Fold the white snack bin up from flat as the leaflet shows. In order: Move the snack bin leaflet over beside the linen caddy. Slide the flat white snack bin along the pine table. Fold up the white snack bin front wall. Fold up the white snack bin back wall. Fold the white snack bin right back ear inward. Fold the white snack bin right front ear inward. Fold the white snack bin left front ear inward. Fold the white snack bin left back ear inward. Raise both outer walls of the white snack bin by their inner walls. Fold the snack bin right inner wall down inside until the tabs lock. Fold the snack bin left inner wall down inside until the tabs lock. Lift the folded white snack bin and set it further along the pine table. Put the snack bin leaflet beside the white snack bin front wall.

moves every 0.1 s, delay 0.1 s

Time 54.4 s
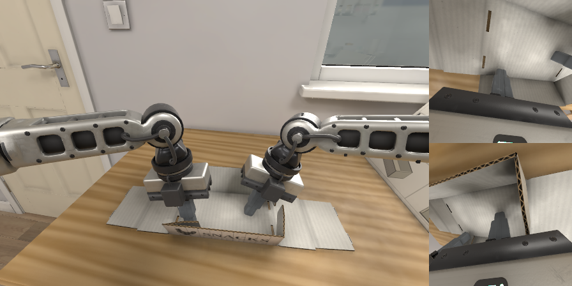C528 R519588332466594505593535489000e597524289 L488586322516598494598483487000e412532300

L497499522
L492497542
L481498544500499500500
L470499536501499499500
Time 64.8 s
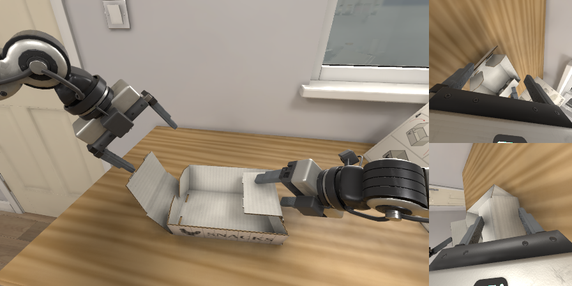C528 R531576336450560563572569492076e620535265 L470549340541583537567445550110e390520281

L538495490479470510500
L538505490479471510500
L534515491480472510500
L521527494483475508500
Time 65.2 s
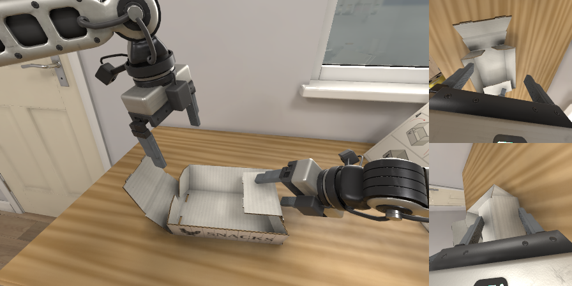C528 R531576336450560563572569492076e620535265 L485547335513597519541477589110e414507295

L508536498486480506500
L495538501492489503500e505513507
L486536502
L475528503
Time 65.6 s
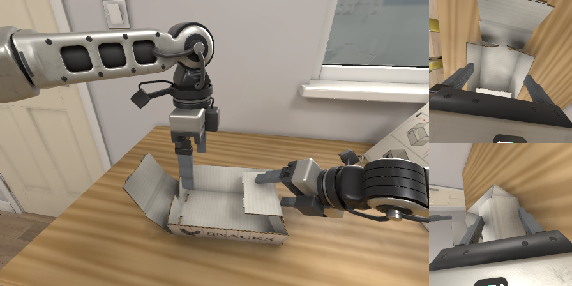C529 R531576336450560562572569492076e620535265 L490561334500600500514500599110e426510300

L469519505
L478509504500500500500
L492503501
hold
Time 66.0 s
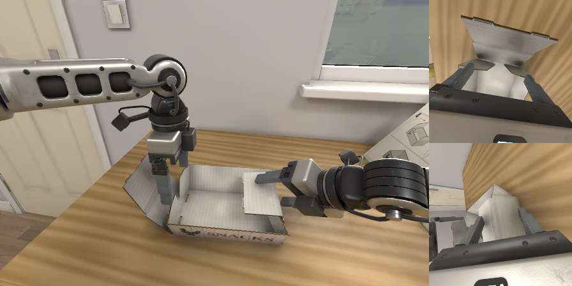C529 R531576336450560563572569492075e620535265 L479570335500600500513500599110e417514299

hold
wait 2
L501499501
L501498500
hold
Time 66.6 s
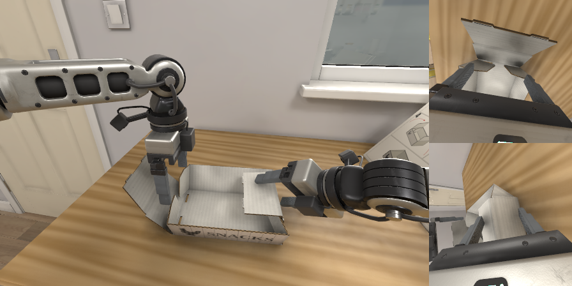C529 R531576336450560562572569492076e620535265 L479569335500600500514500599110e417514299

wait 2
L501502500
L502504499500499500500
R502505500498500499500 L502506499
R502501500498499502504 L501508500
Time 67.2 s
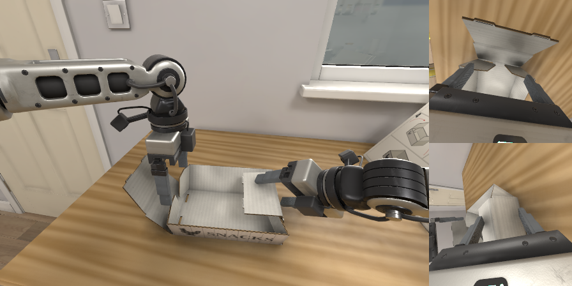C529 R531576336450560562572569492076e620535265 L480570335500600500513500599110e417514299

R503497499500499508500 L500507500
R502493500501500512500 L500508500
R502494500501500509500
hold
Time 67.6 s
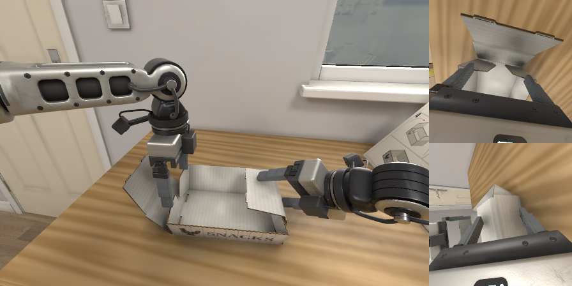C528 R531575336442553562563577492080e622536261 L480571335500600500513500599110e417515299

hold
hold
hold
R500500501
hold
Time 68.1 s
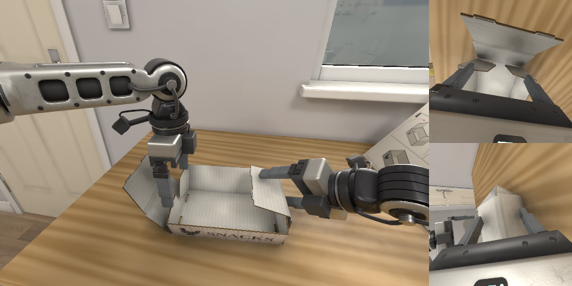C528 R532574336441551562561579493080e622536260 L480571335500600500513500599109e417515299

R499500500
hold
R500500501
hold
hold
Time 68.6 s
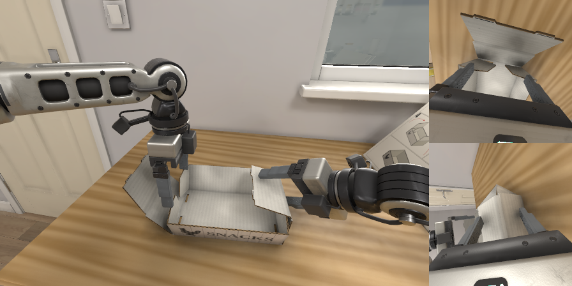C528 R532574336441551562561579493080e622536260 L480571335500600500513500599109e417515299

R500501500 L499509500
L499510501500500501478
L500512501
L499513500500500500460
L499513500500500500480
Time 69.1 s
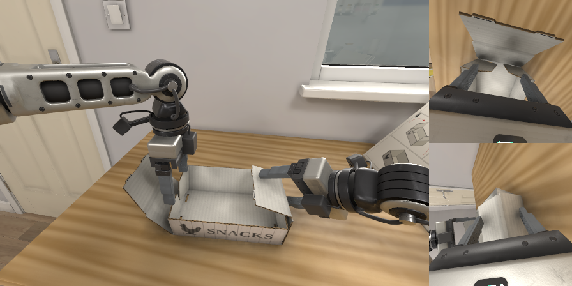C528 R532574336441551562561579493080e622536260 L480572335500600500513500599086e417515299

L499511500500500501482
hold
L499509499
hold
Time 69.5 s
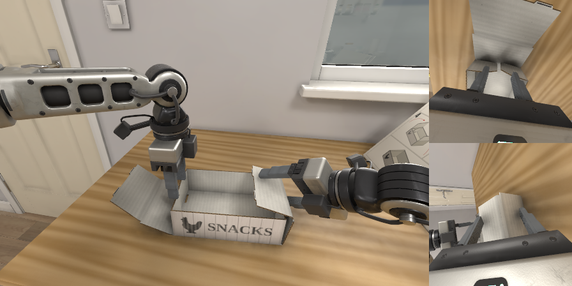C528 R532574336441551562561579493080e622536260 L480573335500600502513498599048e417516300

hold
R497506503498500490500e493491513 L499508499498500500500e501502501
R494512504497499480497
R493515503497499475500
R497516501497500474491
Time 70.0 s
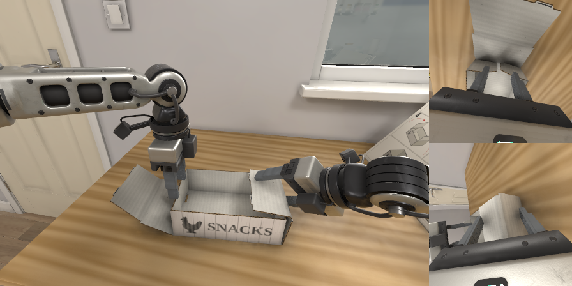C528 R530576336449561561572569492077e619533266 L480573335501600501513498599048e417516299

R500514501497500473500
R502513501497500473484
R504511500497500473500e469481528
R505508500497500475490e470481524
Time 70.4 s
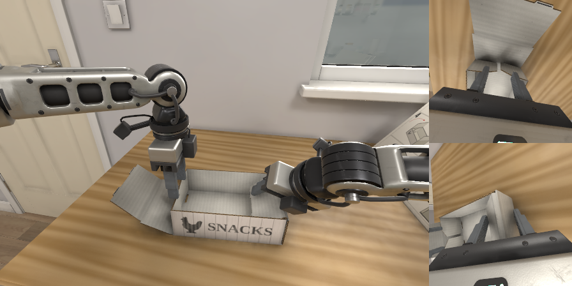C528 R530582337481580557595530490052e605525282 L480573335501600501512498599048e417516299

R506506500497500479478
R506505500498501483467
R505502500499500491500
R503501499499500498500
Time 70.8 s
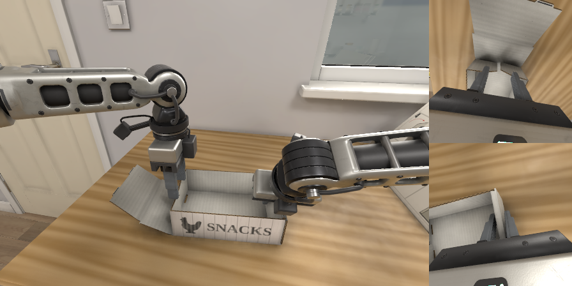C528 R533584336506583555599500488010e597521288 L480573335501600501512499599048e417516299

R503502500499500500497
R503504500
R503508500
R503513500
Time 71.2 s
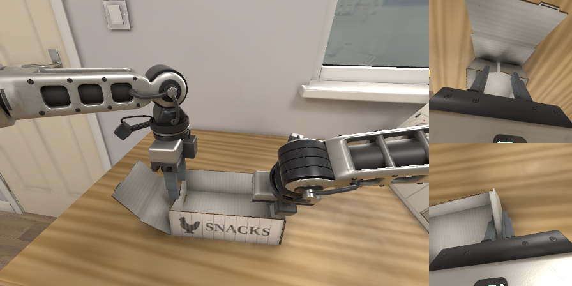C528 R533584336506584555599500489009e598521288 L480573335501600501513499599048e417516300

R503518500
R503522500
R503522500
R503525500 L499508500
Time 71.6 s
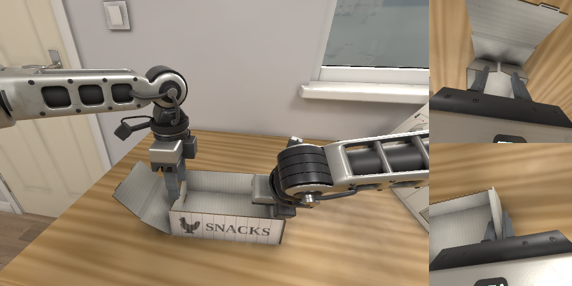C528 R533586337506583555599500489010e597522288 L480574336501600501513499599048e417516300

R503525500
R503523500499501500507
hold
hold
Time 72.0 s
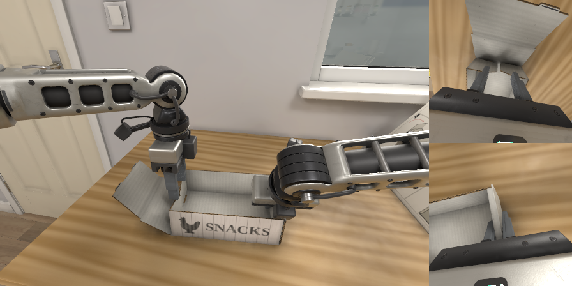C528 R533587336506585553599500489010e597522289 L480574336501600501513499599048e417516300

hold
hold
R502513502 L499491500
R501507503 L498474500500502501482
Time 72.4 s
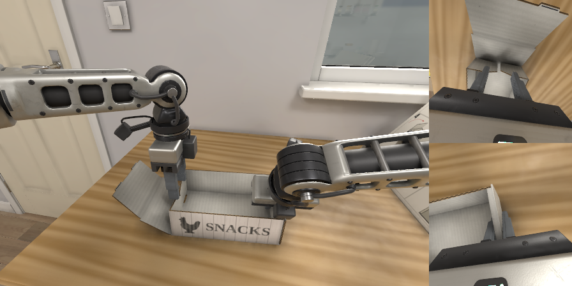C528 R533587336506585552599500489010e597522289 L480573335501600501513499599048e417516300

R500506503 L494459502505513499500
R500506503503500500500 L487457502510524497500
L474467505512528497500
L464478508512529497500
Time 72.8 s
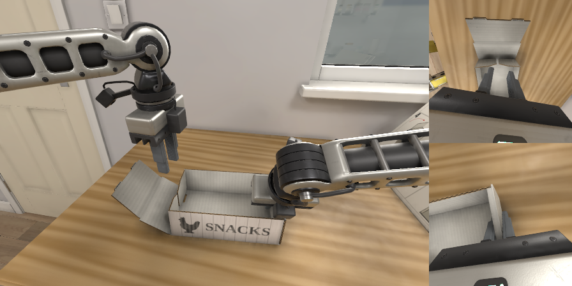C528 R533587336506585552599499489010e597522288 L476556335505599510536489593030e413511296

L458489510512530497500
L455498511512530497500
L454504512512529497500e460519468
L455509512513529497500
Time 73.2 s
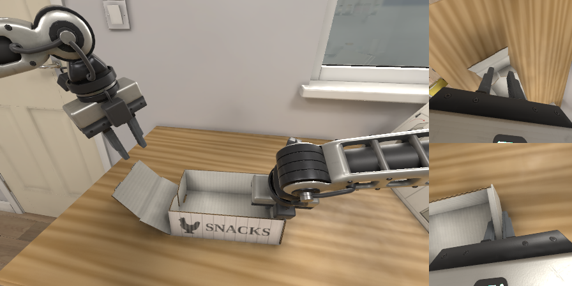C528 R533587336506585552599499489010e597522288 L454553340519595525574469559030e390517281

L460517512513530497500
L467527512512530497500
L482537509512530497500
L496544507512528497500
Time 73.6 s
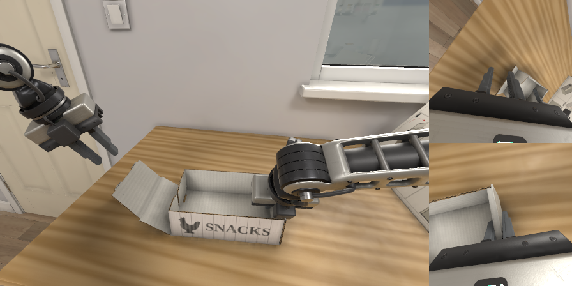C528 R533587336506585552599499489010e597522288 L441561345535589530588458520030e381526272

L505546505509521498500
L510543504506512498496
L521523501506503493500
L530502498507497488513e496504494
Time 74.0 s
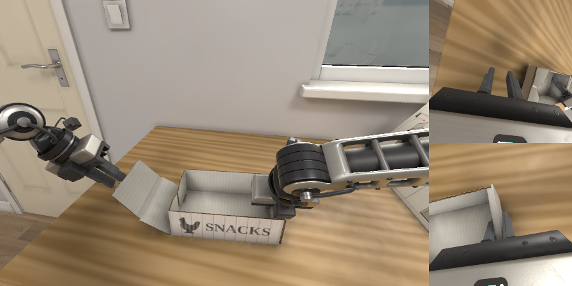C529 R533587336506585552599499489010e597522288 L446580346549581531587451491026e379535269

L530491497507495484500e495501491
L528489497506494482525
L529491497505494480500
L532493497504494479513
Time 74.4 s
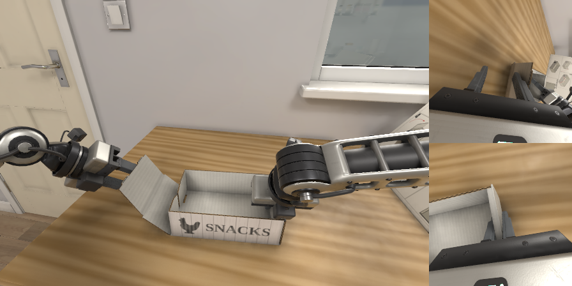C528 R533587336506585552599499489010e597522288 L459576345565562543572431492054e377537265

L536495497501496478500
L540496496499499479508
L540497496499500487500
L537499496500500497504
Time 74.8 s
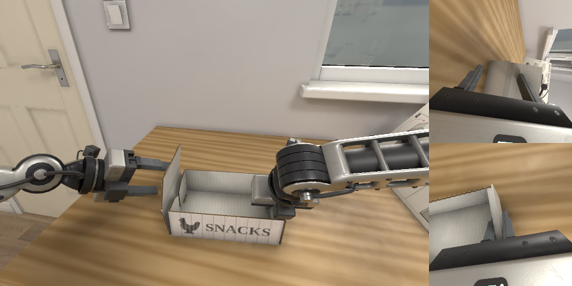C528 R533587336506585552599499489010e597522288 L473574343578543546551414494075e378541267

L529501497500501505500e513485523
L522503497501501512500e514483523
L513509499502500520500
L507513500502500525497
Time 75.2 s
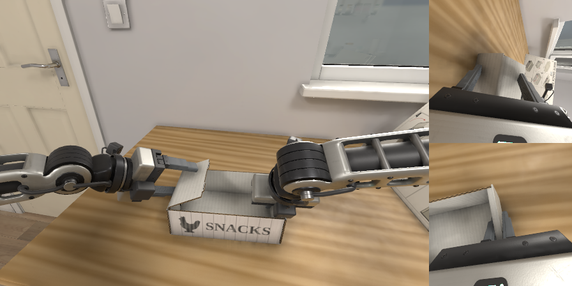C528 R533587336506585552599499489010e597522288 L485574341571553547563423492079e385535279

L503515501502500528500
L501516502503499529491
L499515502503499528500
L497514502503500528484
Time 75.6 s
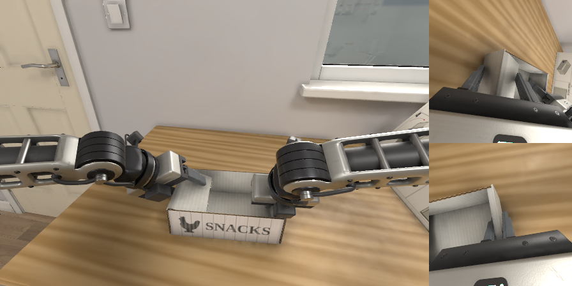C528 R533587336506585552599499489010e597522288 L486580341543575550589455490067e395529289

L495511502503500527500
L495509501502500525490e529482518
L494507501502500521478e527484514
L493505502501500517467
